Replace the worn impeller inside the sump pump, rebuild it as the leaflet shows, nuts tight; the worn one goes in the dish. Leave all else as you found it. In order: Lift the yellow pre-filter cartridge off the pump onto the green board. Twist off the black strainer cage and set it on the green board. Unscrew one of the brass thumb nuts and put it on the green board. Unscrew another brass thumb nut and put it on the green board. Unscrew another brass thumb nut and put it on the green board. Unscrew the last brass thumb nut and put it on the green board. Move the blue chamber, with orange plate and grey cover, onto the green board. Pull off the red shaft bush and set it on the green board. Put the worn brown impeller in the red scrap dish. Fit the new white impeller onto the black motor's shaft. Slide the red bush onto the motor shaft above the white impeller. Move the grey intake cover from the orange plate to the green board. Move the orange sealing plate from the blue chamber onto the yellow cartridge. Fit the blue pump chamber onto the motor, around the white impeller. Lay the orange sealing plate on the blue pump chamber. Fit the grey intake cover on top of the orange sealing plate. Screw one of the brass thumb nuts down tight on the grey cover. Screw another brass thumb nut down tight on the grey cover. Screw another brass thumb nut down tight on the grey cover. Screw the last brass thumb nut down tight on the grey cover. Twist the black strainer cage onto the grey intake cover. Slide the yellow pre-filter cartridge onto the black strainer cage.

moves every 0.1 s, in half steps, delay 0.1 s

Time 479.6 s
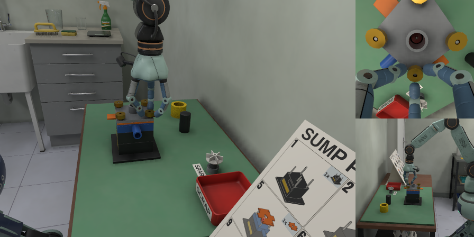C526 R487568403500600500594500533030t500477647i519512647m480511647e419454386

R500500500500618500500
R500500500498618501500
R500500500500618500500
R500500500500618500500
R500500500500618500500
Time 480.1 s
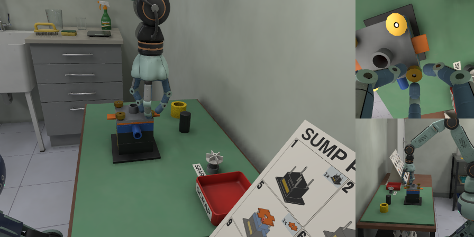C526 R487568403500600500579500439030t500477647i519512647m480511647e419454386

R500500500500620500500
R498500501500618500500
R500502500500618500500
R500504500500618500500t500506500i496497500m505497500
R500506500500618500500
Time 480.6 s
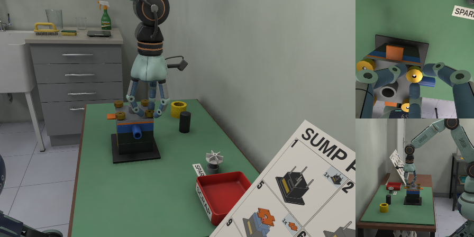C526 R487568403500600500479500402029t500477647i519512647m480511647e419454386

R500504500500592500500t500506500i495497500m505497500
R500502500500544500500t500500499i495497499m501499499
Rt500504498i497498498m504497498
Rt500508496i492496496m509494495
Rt500511496i490495495m512493494
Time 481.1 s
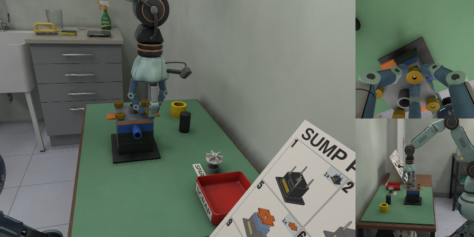C526 R487569403500600500432500426022t500481647i516508647m483510647e419454386

R500500500500474500500t500510496
R500500500500430500500m511493495
R499500498500398500500
R499500498500386500500i490495495m512492494
R499500498500386500500t500511495i489494494m513492493
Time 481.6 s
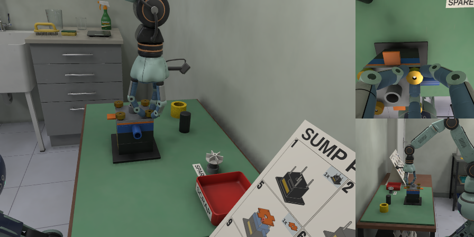C526 R487569403500600500492500400020t500482647i515508646m484509647e419454387

R499500498500386500500t500512495i487494494m514491493
R499500498500386500500i487494493m515491492
R499500498500386500500
R499500498500386500500
R501500497500386500500
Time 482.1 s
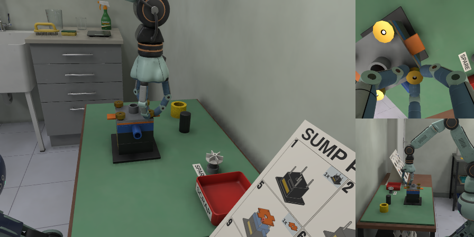C526 R487569404500600500584500446020t500482647i515508646m485509647e419454387

R501500497500388500500
R501500497500388500500
R502500499500386500500
R502500499502386499500
R502500499502386499500
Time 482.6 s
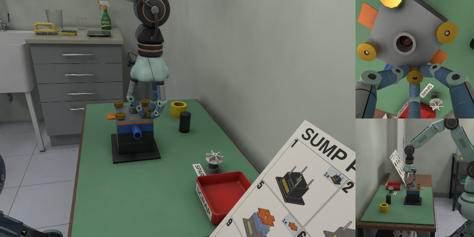C526 R486569404500600500588500547020t500482647i515509646m485509647e419454387

R502500499500386500500
R502500499499386498500
R502500499502388499500
R502500499500386500500
R502500499500386500500
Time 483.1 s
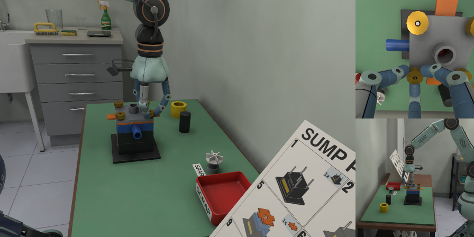C526 R486569403499600500512500599020t500482647i515509646m485509647e419454386

R500500500500384500500
R500500500502386499500
R500500500502386499500
R500500500499388498500
R500498500499414498500t500506498i493496497m508495497
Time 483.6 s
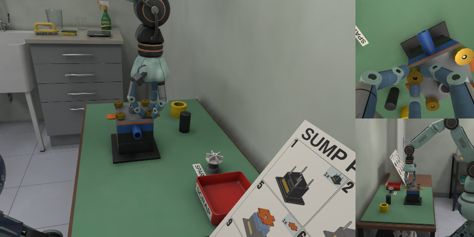C526 R487569403500600500413500549020t500483647i515509646m484509647e419454387

Rt500499500i500500501m501500500
R500498500500508500500t500498500i502501500m498501500
R500498500500534500500t500496499i504502499m497502499
R500498500500562500500m497502499
R500496500501592502500t500497500
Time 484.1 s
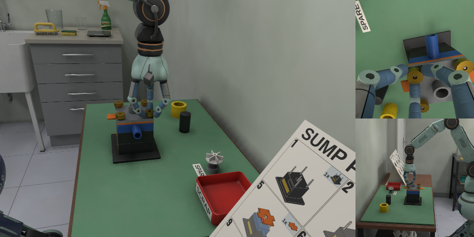C526 R487568403500600500418500557027t500479646i518511646m481511647e419454386

R500496500501610502500i501501500
R500498500500618500500i501500501
R500498500498618501500
R500500500498618501500
R500500500500618500500
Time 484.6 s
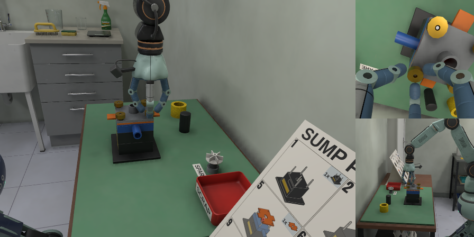C526 R487567403500600500501500600030t500477647i520511647m480512647e419454386

R500500500500618500500
R500500500500618500500
R500500500500618500500
R500500500501618502500
R500500500501618502500
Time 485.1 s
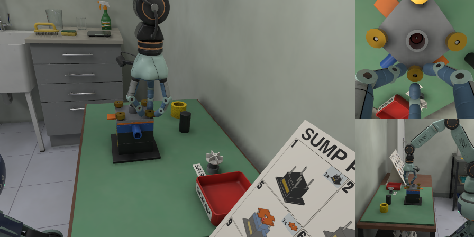C526 R487567403500600500594500533030t500477647i520511647m480512647e419454386

R500500500500618500500
R500500500500620500500
R500500500500618500500
R500500500498616501500
R500500500498618501500
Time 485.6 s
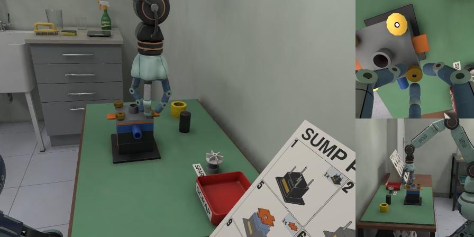C526 R487567403500600500579500439030t500477647i520511647m480512647e419454386

R500500500500620500500
R500500500500620500500
R500502500500620500500
R500504500500620500500t500505500i495498500m504497500
R500506500500618500500
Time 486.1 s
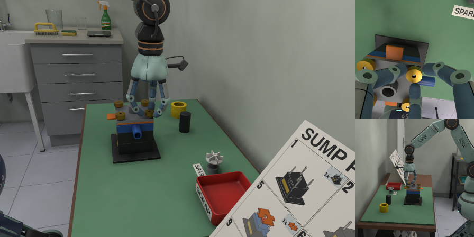C526 R487568403500600500479500402030t500477647i520511647m480512647e419454386

R500504500500592500500t500506500i495497500m505497500
R500502500500544500500t500500499i495497500m505497500
Rt500503498i496498498m504497498
Rt500508496i491496495m508494495
Rt500512495i487493492m512491492
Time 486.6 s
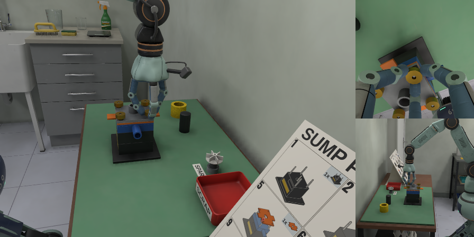C526 R487568403500600500432500427021t500481646i515509647m484510647e419454386

R500500500500474500500t500512495i487493492m513491492
R500500500500428500500i487493493
R500500500500398500500i488492493
R498498501500388500500
R498498501500388500500
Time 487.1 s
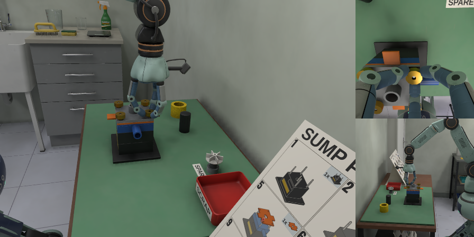C526 R487569403500600500482500402019t500482646i514509646m485509646e419454386

R500500500500386500500
R500500500502384499500
R497498499502386499500
R499498498500388500500
R499500498500388500500m511491493
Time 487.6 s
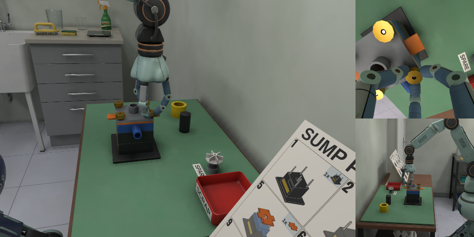C526 R487568404500600500584500445019t500482646i515509646m485509646e419454387

R499500498500386500500
R499498498500386500500
R499498498500386500500
R499498498502386499500
R499498498502386499500
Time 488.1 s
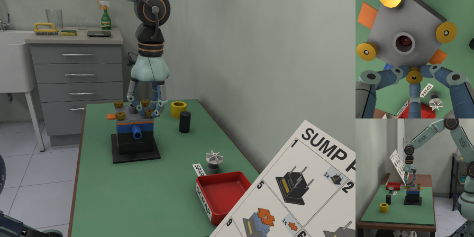C526 R487568404499600500593501537019t500482646i515509646m485509646e419454387

R501500497499386498500
R501500497499386498500
R501498497500386500500
R501498497500386500500
R502498499502386499500
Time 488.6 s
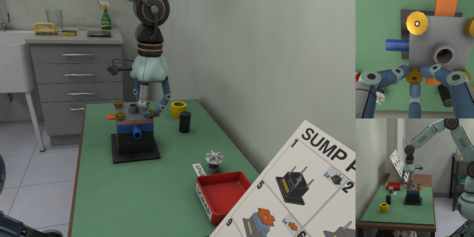C526 R486568404499600500512500599020t500483646i514510646m484509646e419454387

R502498499502386499500
R502500499499388498500
R502500499499386498500i489491493m512490493
R502500499500386500500
R502498499500414500500
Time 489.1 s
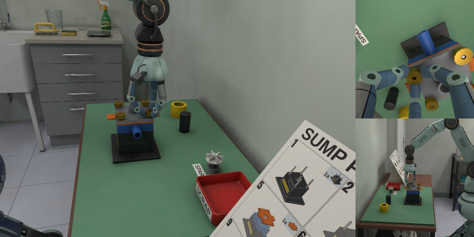C526 R486568403500600500418500557019t500482646i514509646m484509646e419454386

R500496500500458500500
R500494500
hold
hold
hold
R500490500
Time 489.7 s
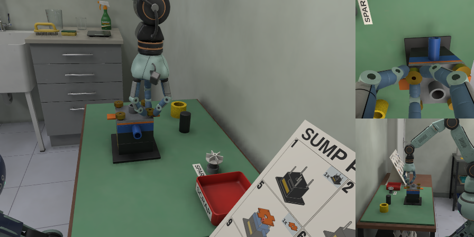C526 R487567403499600500405500531019t500482646i514509646m484509646e419454386

R500480500
R500470500
R500464504500504500500
R499470524500522500500
R498478549500546500500i489492494m511490493
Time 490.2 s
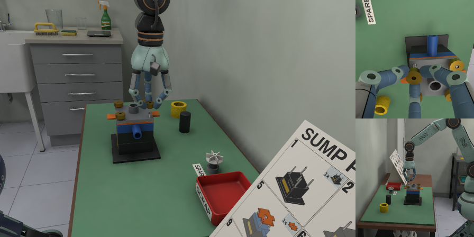C526 R487561404500600500406500535019t500482646i514509646m484509646e415452386

R497496576500574500500
R495514596501596502500
R496526605501608502500
R496532600500610500500
R497538583500612500500
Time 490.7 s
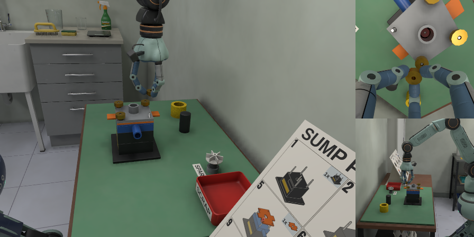C526 R486563427500600499460500592020t500482646i514509646m484509646e420457395

R498546566500612500500
R497560562500610500500
R497576569502610499500
R496584572502610499500
R497586569500608500500
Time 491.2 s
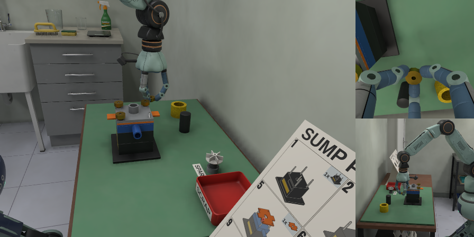C526 R485576445500600499550501587020t500482646i514509646m484509646e427464405

R497580554500584500500i490491495
R497574540502560499500
R500554522502534499500
R499534506
R500516500
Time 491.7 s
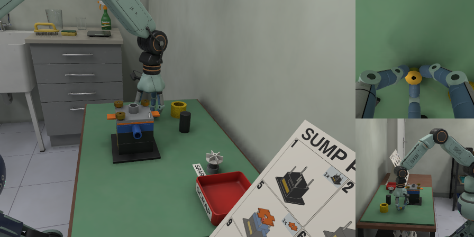C526 R484597458500600499594501535020t500482646i515508646m484509646e434477416

hold
hold
R499504498t500506497i495496497m506495497
R499502498t500501500i500500501m501500500
Rt500498500i502501500m498501500
Rt500496500i504502500m496502500
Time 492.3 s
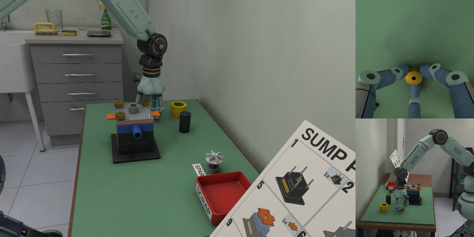C526 R484598458500600499594500535021t500481646i515509646m484509646e435478417

Rt500494500i506503500m494503500
Rt500494500i507504500
Rt500494500i507504500m498502500
Rt500495500i506504500
Ri505503501m500500501
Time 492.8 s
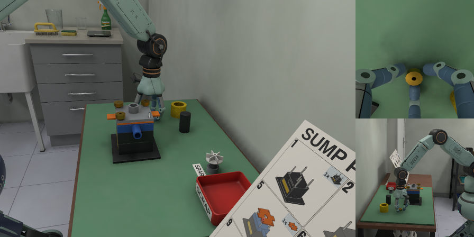C526 R484598458500600499594500535034t500475646i521512646m478512646e435478417

Rt500503499i497498499m503499499
Rt500509498i490494497m508496497
Rt500512496i485491494m513493494
R500496500t500509497m510494495
R500476500t500495502i506504503m493504503
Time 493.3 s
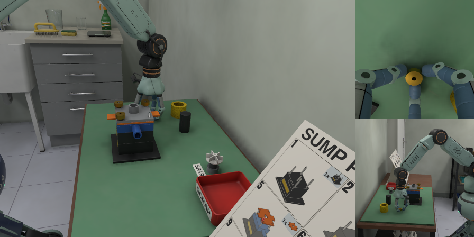C526 R484598458500600499594500535022t500480644i516509644m485509644e435478417

R499454498500504500500t500492503i510506504m489506504
R493442485500522500500t500492503i510506504m488506504
R487438473500544500500t500496501i504502501m495502501
R481438460500574500500t500500499m501500500
R477442453501598502500t500501499i499499499
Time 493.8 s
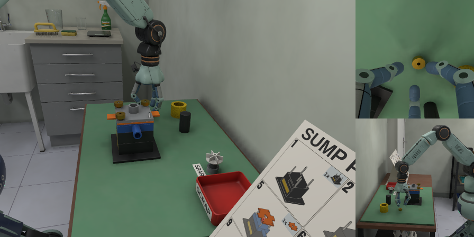C526 R482585454500600500599500511041t500472647i524514647m475514647e428467410

R473446448499606503500t500501500m502499500
R472448446498610501500
R472452446498610501500
R471452445498610501500
R471458440498610501500
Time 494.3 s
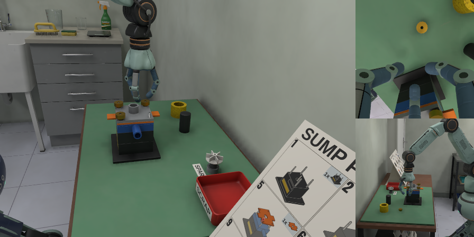C526 R475570439500600500562500422037t500473647i523513646m477513647e417455398

R470464439498610501500
R468472435498608501500
R466482434498604501500
R469490441498586501500
R476494451498560501500
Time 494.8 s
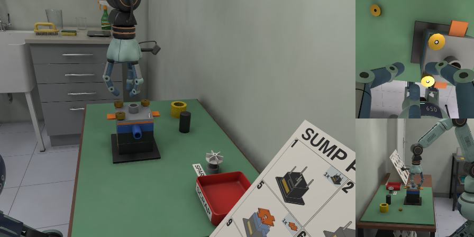C526 R466563422500600500467500405037t500473647i523513646m477513647e405448387

R487498473498530501500
R495500492500510500500
R500500500
hold
R501504502t500501499m502499499
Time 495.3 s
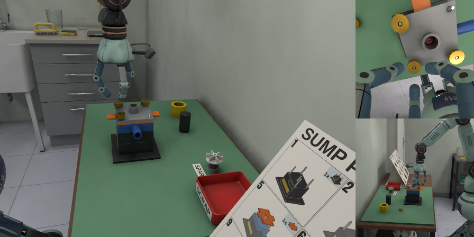C526 R463562417500600500449500414037t500473647i523513646m477513647e402447385

R501522502t500504499i495498499m506497498
R501538502t500505500i497498500m504497500
R503534501i497498501m503498501
R500520500t500504501i497498501m503498501
R499508498t500504500i496498500m504498500
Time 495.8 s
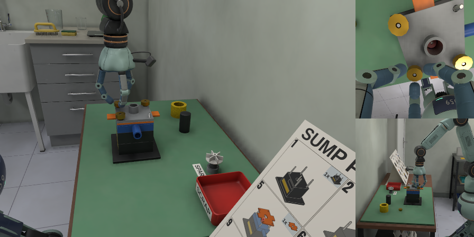C526 R464569417500600500449500414028t500478646i520511647m481510647e406448387

R500502500t500505500i495497500m505497500
Rt500500499i495497500m501500500
Ri496498500
Rt500504498i497498498m505497497
Rt500509498i493496496m511494495
Rt500509497i492495495
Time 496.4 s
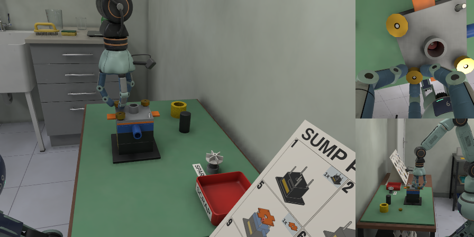C526 R464569417500600500449500414022t500480646i516509647m484509647e407448388

Rt500509497i490495495m512494495
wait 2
R500500500500452500500
R500500500500404500500
R500500500500388500500i490494495m512493494
R499500498500388500500t500510496i490493494m514493493
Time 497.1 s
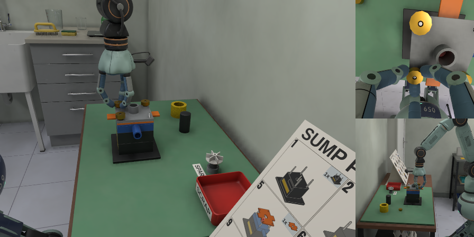C526 R464569417500600500503500400020t500482647i514510646m484508647e407449388

R499500498500386500500i490492494m515494492
R500500500500386500500t500511495i488492493m516494492
R502500499500386500500t500512494m516493492
R502500499500386500500i487492493
R502500499500386500500
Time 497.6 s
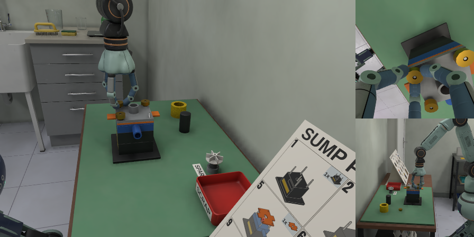C526 R464569417500600499589500454020t500482646i515509646m485509647e407449388

R502500499500386500500
R502500499502388499500
R500500500502386499500
R500498500500386500500
R502500499500388500500
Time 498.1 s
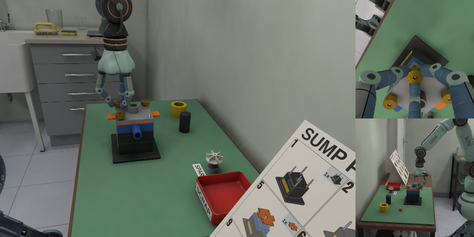C526 R463569417500600500583500556020t500482646i515509647m485509647e406448387

R502500499500386500500t500508497i491494495m511496495
R500498500500386500500t500509496i490494495m512495494
R500500500500386500500t500510495i487493493m513494493
R500500500500386500500t500511495i486492492m515492492
R500500500500386500500
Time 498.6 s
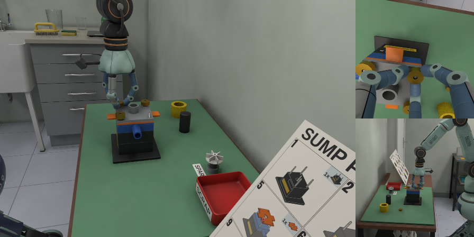C526 R464569417500600500491500600020t500482646i516509646m485510647e407449388

R500500500500386500500
R500498500500388500500i487492493m515493492
R500500500500386500500
R500500500502384499500
R500498500502394499500t500508497i490494495m512495495
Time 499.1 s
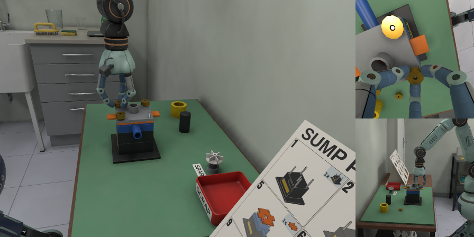C526 R464569417500600500408500540020t500482646i516509646m485510647e407449388

R500498500500438500500t500503499i496498499m504498499
R500498500500488500500t500499500i501501500m499500500
R499498498500522500500t500497500i503501500m498501500
R499498498500546500500t500496499i503501499m497502499
R500496500500578500500
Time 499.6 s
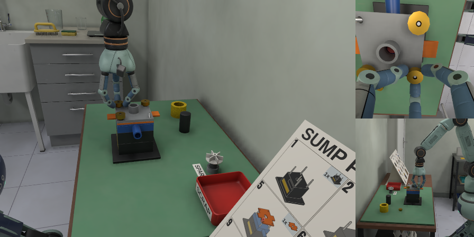C526 R464569417500600500403500526025t500480646i517510647m483511647e406448387

R500496500498604501500t500499500
R500496500498616501500i501501500m498501500
R500500500500620500500t500500501m499500500
R500500500500618500500
R500500500498618501500t500499500
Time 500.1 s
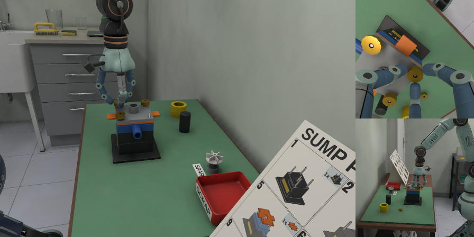C526 R464568417500600500470500595029t500478646i519511646m480512647e406448387

R500500500498618501500
R500500500500618500500
R500500500500616500500
R500500500500618500500
R500500500500620500500
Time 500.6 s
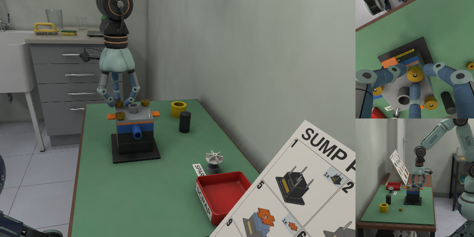C526 R464568417500600499579501561030t500477646i519512646m480512647e406448387

R500500500500618500500
R500500500500616500500
R500500500500618500500
R500500500500618500500
R500500500500620500500
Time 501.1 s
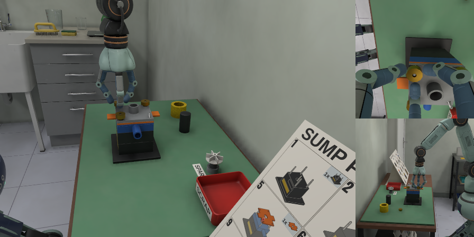C526 R464568417500600500590500456030t500477646i519512646m480512647e406448387

R500500500500620500500
R500500500500618500500
R500502500500618500500
R500504500500620500500t500504500i497498500m504497500
R500504500500618500500
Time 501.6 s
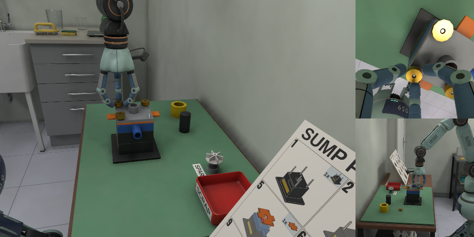C526 R464568417500600500511500401030t500477646i519511646m480512647e406448387

R500504500500610500500t500504500i497498500m504497500
R500504500500568500500t500499500i497498500m505497500
Rt500499500i496498500m500500499
R500500500500504500500t500504498i496498498m505496497
Rt500509497i491495495m510494494
